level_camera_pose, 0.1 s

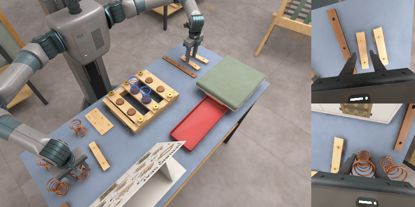R -352 876 241, 0 100 0, -71 0 -70, 58. L 211 861 972, 0 100 0, 76 0 65, 50. Base. Camera 1771, -2 82 58, 100 2 0
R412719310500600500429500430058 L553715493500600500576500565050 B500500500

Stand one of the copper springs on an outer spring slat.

R419706319500600500429500430047
